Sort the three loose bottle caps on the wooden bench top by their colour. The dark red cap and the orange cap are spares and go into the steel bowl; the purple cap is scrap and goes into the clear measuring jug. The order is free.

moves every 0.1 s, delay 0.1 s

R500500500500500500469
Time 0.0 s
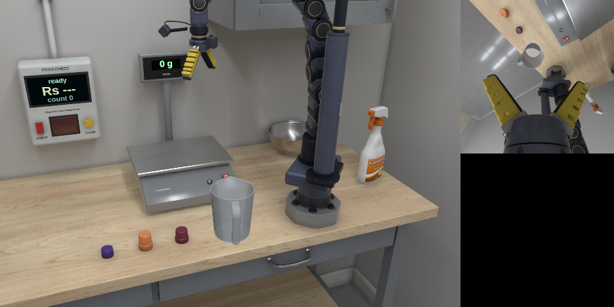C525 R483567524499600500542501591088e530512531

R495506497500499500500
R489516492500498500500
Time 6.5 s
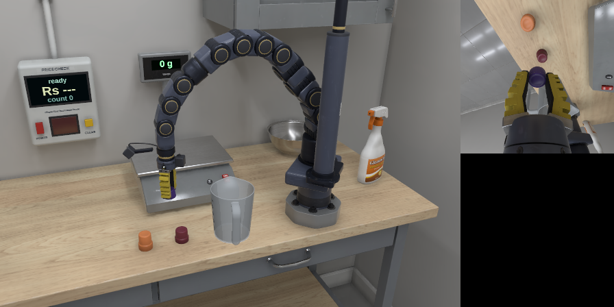C525 R465634497501600501517499598025e496549506

R552491515502504496500
R551494515501504497500
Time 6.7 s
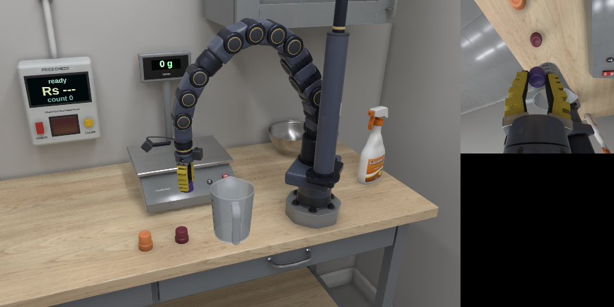C525 R476632500504600502520498598025e503543508

R546497514501504498500
R540499512501503498500
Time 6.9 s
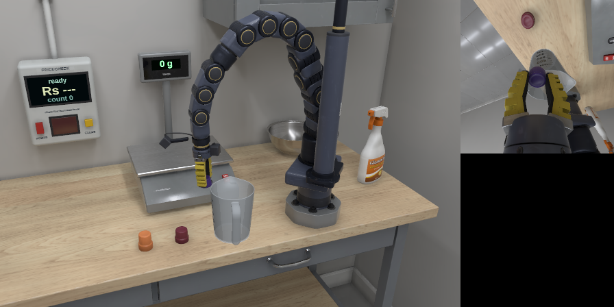C525 R488630504506600502523497597025e511540510

R530500509501502498500
R520500506
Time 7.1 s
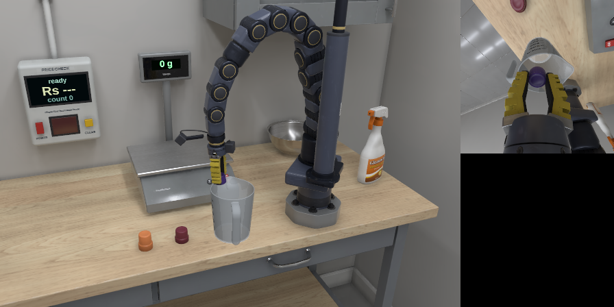C525 R498630507507600503526495596025e518537512

R512500503
hold
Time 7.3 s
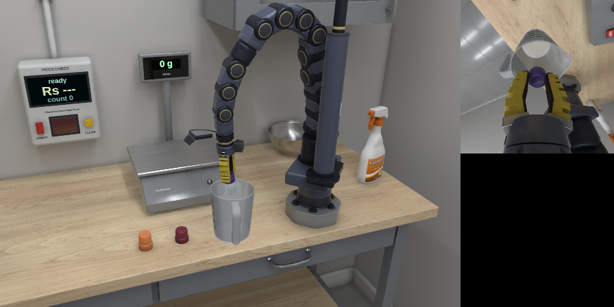C525 R501630508508600503526495596025e519537512

hold
R504509501499501503500
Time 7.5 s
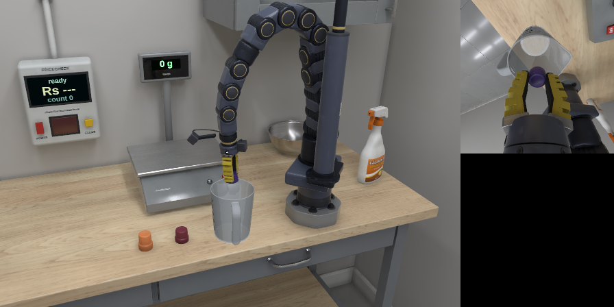C525 R503630508508600503526495596025e520537512

R509519502498501506500
R508525502498500505500
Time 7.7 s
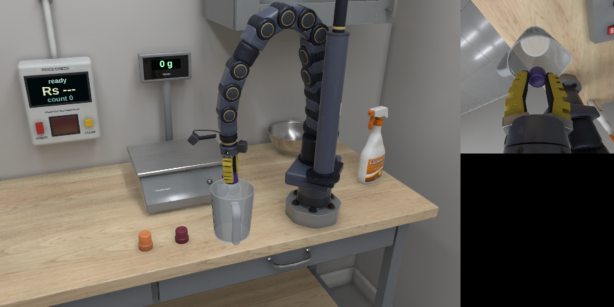C525 R504633508505600502527497596025e520539512

R505528501
R502530500
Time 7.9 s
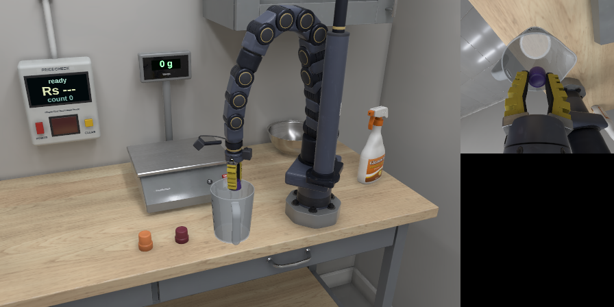C525 R505638509503600501527498596025e519541512

R501532501500500501500
R501531501
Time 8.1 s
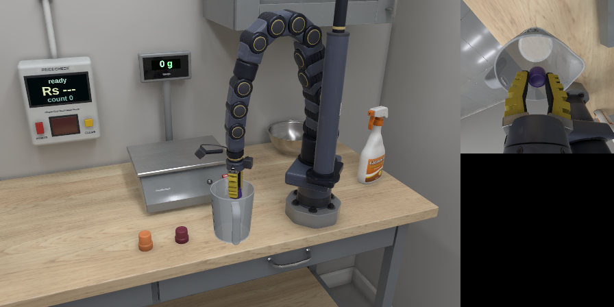C525 R506646509502600501527498596025e512550510

R501531500
R500530500
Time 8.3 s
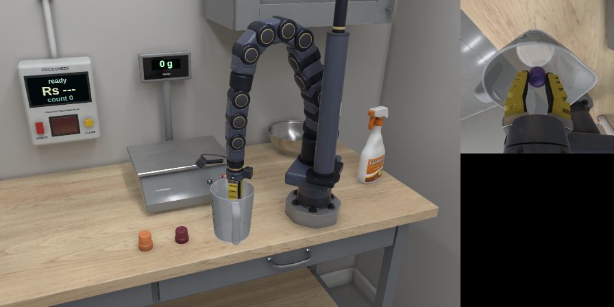C525 R506652509501600501527499596025e510553509

R501528500
R500522500
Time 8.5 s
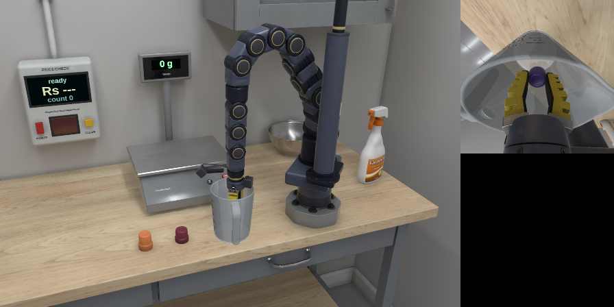C525 R506659509502600501527499596025e505560508

R501516500500500500518
R500507500
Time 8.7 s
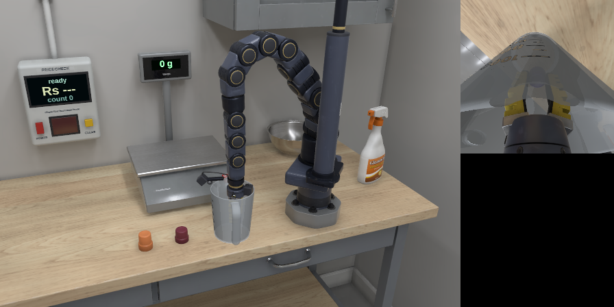C525 R506664509501600501527499596025e502565507

R500502500
hold
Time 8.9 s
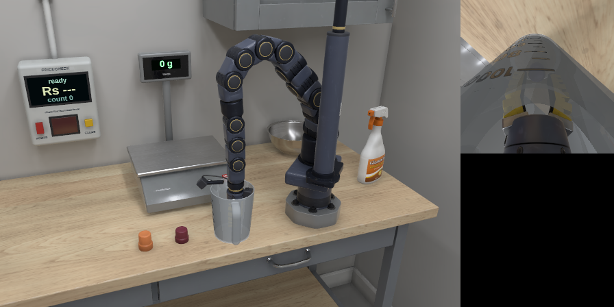C525 R506666509501600501528499596040e501567507

hold
hold
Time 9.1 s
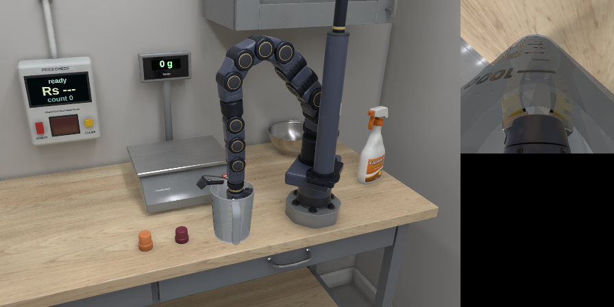C525 R506666509501600501528499596039e501567507

R500486500
R500470500
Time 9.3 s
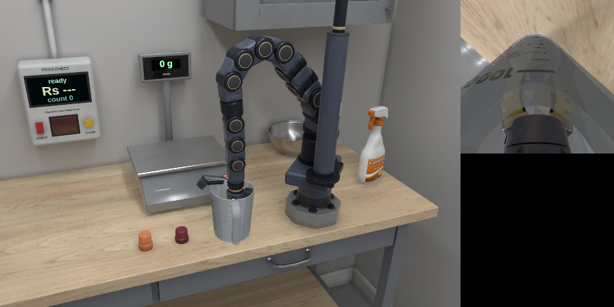C525 R506666509501600501528499596039e501567507

R499457500
R499449500
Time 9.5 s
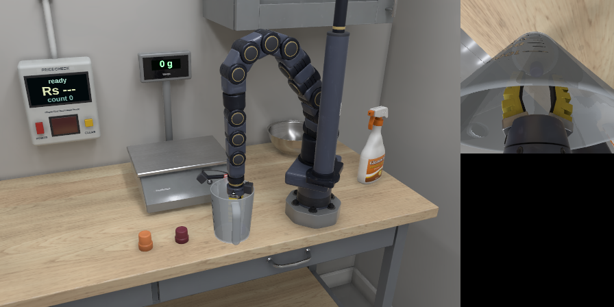C525 R506659509501600501528499596039e505561508

R498446500
R496447500
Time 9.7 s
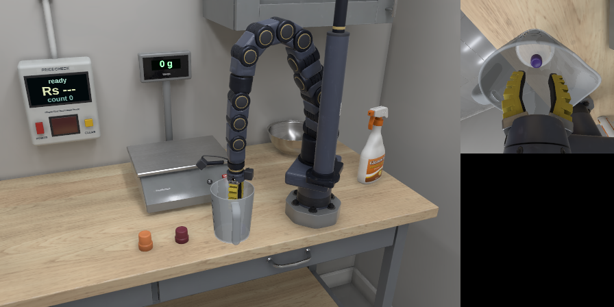C525 R506648509501600501527499596039e512550510

R486453502500504499500
R473464504500509500500
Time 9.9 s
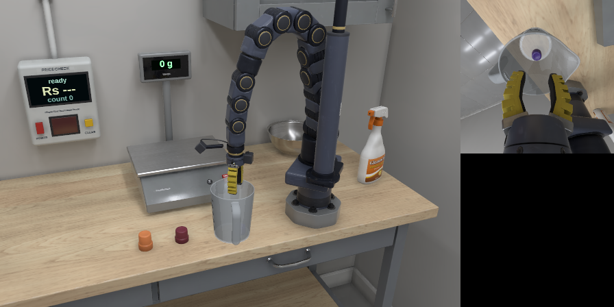C525 R505636509501600501527499596039e520540512

R460488506500513501500
R453511506500516501525
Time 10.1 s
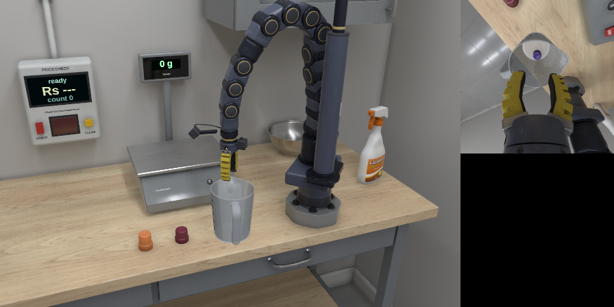C525 R500628510501600500534499594039e522535514

R452524499500518500500
R453527489500518501500
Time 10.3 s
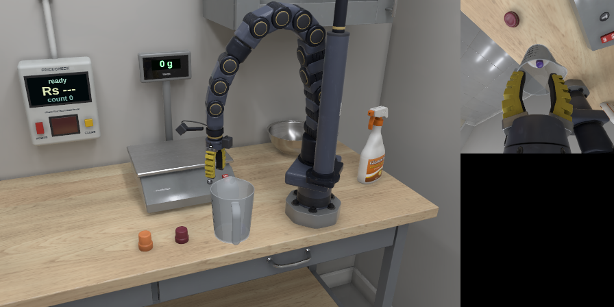C525 R489630511501600500545499590039e514538514

R461530479500516501500
R469534475500514501500
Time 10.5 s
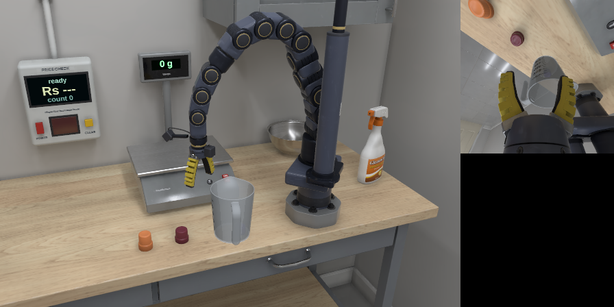C525 R477637508501600500559499581065e501548509

R480537480500510501500
R490536489499507501500
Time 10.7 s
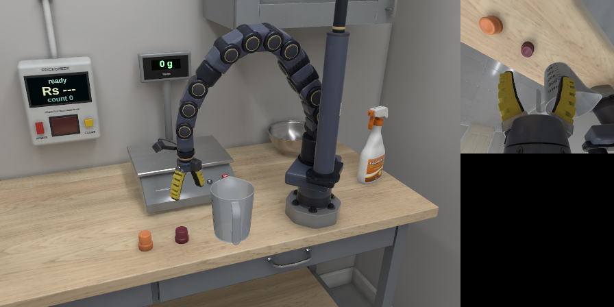C525 R472643503501600501565499576065e498552506

R497530496
R500521499500502501500
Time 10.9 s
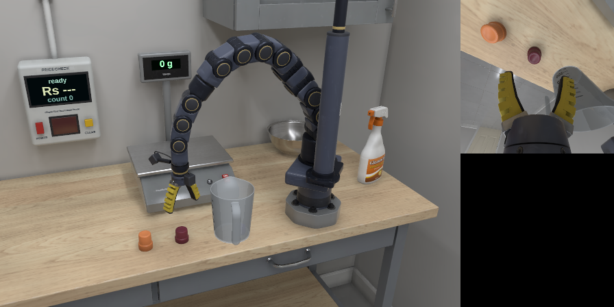C525 R470651501500600500569500572065e494559504

R500510499
R500503500
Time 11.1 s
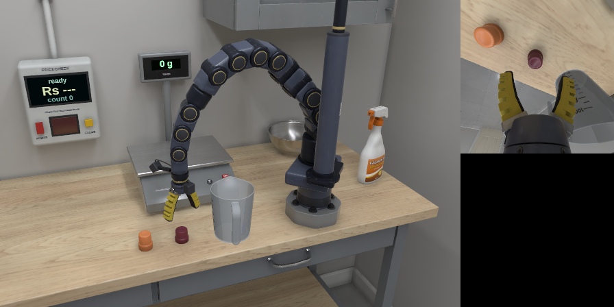C525 R470656500500600500571500571065e492563503

hold
hold
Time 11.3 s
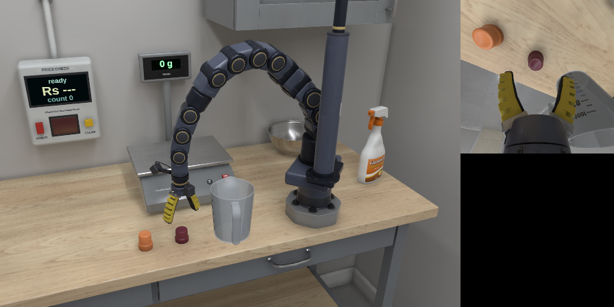C525 R469656500500600500571500571065e492563503

R500511499
R499522499
